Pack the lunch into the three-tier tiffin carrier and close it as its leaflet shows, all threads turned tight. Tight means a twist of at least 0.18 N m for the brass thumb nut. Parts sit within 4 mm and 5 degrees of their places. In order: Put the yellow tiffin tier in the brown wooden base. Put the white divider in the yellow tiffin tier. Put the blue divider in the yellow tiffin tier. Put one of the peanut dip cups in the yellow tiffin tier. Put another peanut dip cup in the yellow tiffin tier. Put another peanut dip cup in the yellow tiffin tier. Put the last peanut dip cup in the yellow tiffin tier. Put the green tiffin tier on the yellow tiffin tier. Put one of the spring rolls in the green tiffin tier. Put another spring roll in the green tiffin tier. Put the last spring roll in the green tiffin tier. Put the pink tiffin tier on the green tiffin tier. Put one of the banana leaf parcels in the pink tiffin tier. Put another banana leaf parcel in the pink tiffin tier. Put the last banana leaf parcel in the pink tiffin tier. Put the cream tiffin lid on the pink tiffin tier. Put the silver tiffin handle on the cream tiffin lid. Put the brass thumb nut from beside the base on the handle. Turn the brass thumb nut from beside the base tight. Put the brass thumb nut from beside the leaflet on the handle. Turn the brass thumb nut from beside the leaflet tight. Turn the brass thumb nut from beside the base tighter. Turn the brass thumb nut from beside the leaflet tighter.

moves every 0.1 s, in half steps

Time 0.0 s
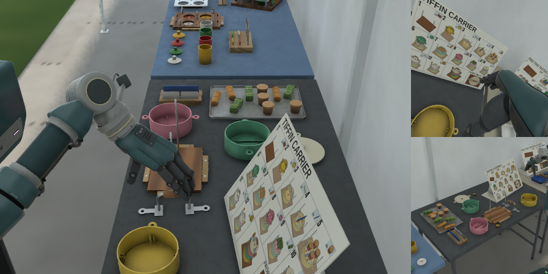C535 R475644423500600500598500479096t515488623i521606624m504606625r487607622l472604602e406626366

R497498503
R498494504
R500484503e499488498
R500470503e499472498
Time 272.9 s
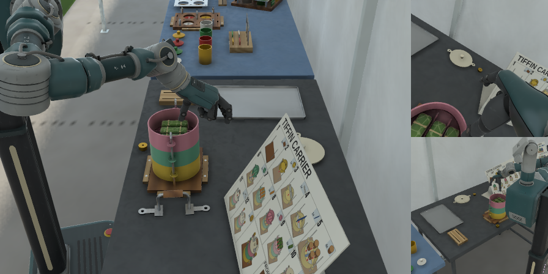C535 R500659505500598520600500500096t515488623i523606624m506607625r490541566l478539559e418596437

B535470501
B525478500
B514487500
R493496504
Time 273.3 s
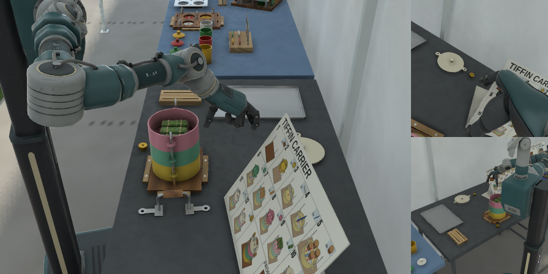C535 R514658499500598519600500500096t515488623i523606624m506607625r490541566l478539559e432596430

hold
hold
hold
hold
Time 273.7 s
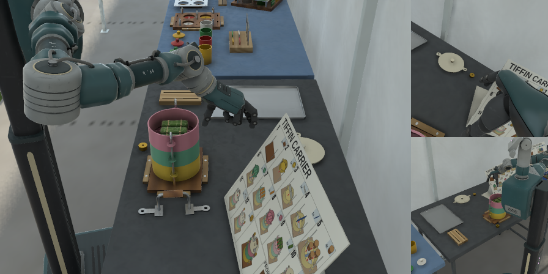C535 R513658500501598519600499501096t515488623i523606624m506607625r490541566l478539559e432596430

hold
hold
hold
R510508512499496498500t500507501i500498501m500498500
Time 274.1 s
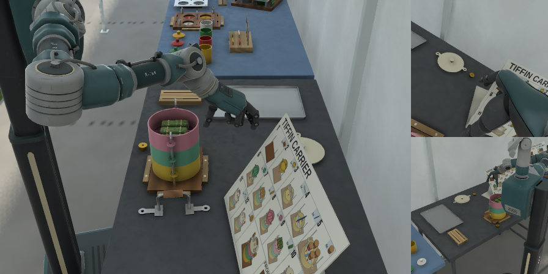C535 R513658499500598519600499500096t515488623i523606624m506607625r490541566l478539559e433596430

R528520524497492500500t500512501i500492501m500492500
R549534539496488498500t500516501i500488501m500488500
R566542549495484497500t499513500i500488500m500488500
R574548556492480496500t499513500i501489500m500488500
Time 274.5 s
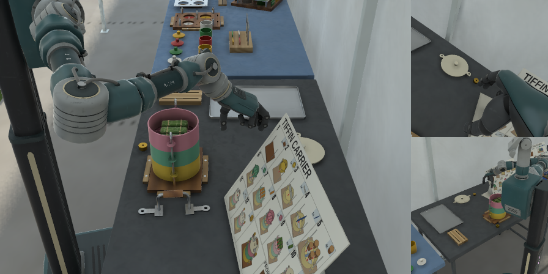C535 R524665506500599517600498509077t515503624i523594625m506596625r490541566l478539559e444610434

R576550559492480496500t500514500i500489500m500488500
R576550559493480498500t500515500i500488500m500488500
R576550559493478498500t500507500i500489500m500488500
R575552557492478496500t500503500i500489500m500488500
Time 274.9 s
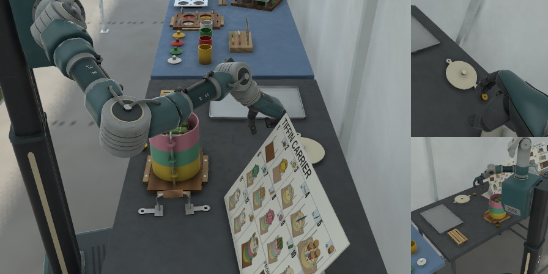C535 R541676518499599511597498525047t515518624i523580625m506581625r490541566l478539559e460627447

R576550559492480496500t500501500i500495500m500495500e562542573
R578550557493480498500t500502500i500495500m500495500e562532579
R576550556493480498500t500503500
R572548554495480497500r500500499
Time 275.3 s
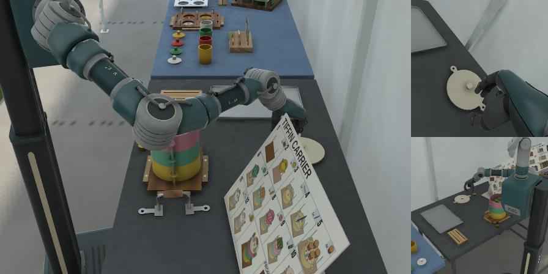C535 R558687530498600506592499539038t515520624i524573626m506573625r490541566l478539559e473635464

R567544551495480497500t500501500r500499500
R551532538495486497500
R534520524496492498500
R515508511497496497500
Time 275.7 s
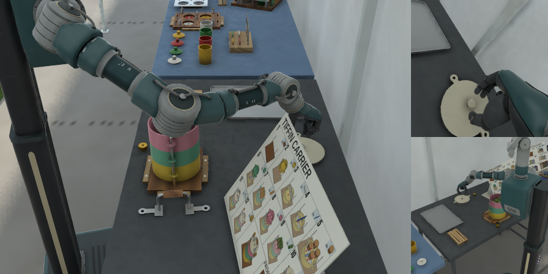C535 R570695539499600502587500549036t515521624i524572626m506572625r490540566l478539559e481637480

hold
R497500500
R497500500500500500500
hold
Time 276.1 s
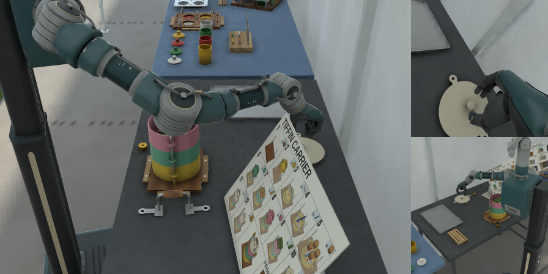C535 R571695539500600502587499550036t515521624i524572626m506572625r490540566l478539559e481637481

hold
R500508500
R502520499500502497500
R502530499
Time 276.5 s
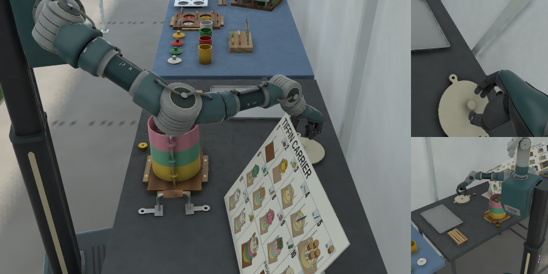C535 R572697538500600502587499549036t515521624i524572626m506572625r490540566l478539559e481638482

R502532499
R500528500502500499500
R498522501
R496512501
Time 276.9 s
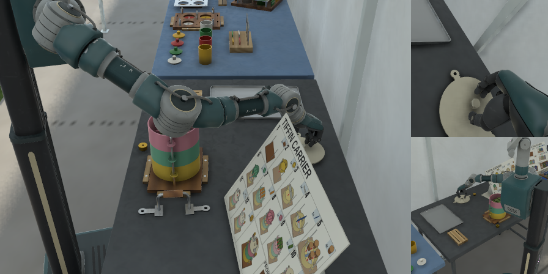C535 R572704538501600503587498549036t515521624i524572626m506572625r490540566l478539559e481641484

hold
hold
hold
Rt500505500i500495500m501495500
hold
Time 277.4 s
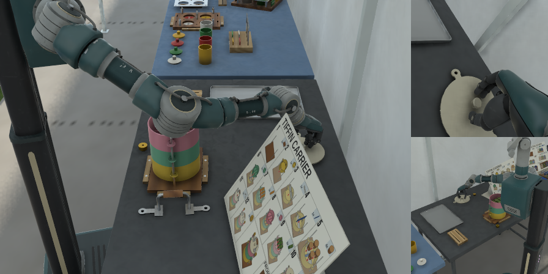C535 R572704538501600503587498549032t515523624i524570626m506570625r490540566l478539559e481641484

Ri500494500m500495500
Rt500504500i500494500m500495500
Rt500504500i500494500m500495500
Rt500504500i500494500m500495500
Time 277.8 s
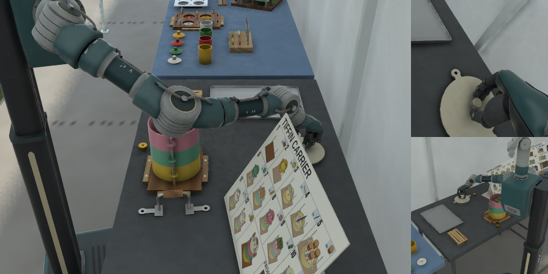C535 R572704538501600503587498549020t515528624i524562626m507564625r490540566l478539559e481641484

Rt500504500i500494500m500495500
Rt500504500i500494500m500495500
Rt499500500i500499500m500495500
Rt500503499i499497499m500499499
Rt501509497i499496498m500498498r500501498l501500499
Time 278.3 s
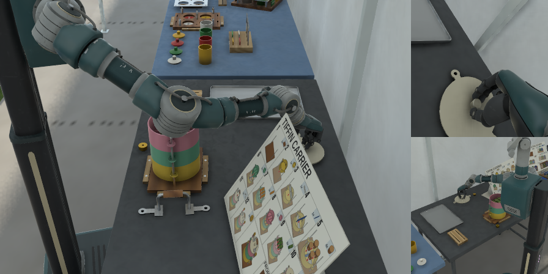C535 R572704538501600503587498549016t515529625i524559626m507560626r490540566l478539559e481641484

Rt501513497i499494498m499497498r500500497l501500497
R497490503t501510498i499495499
R497476503r500500497
R491462505i499494498r500500497l501500498
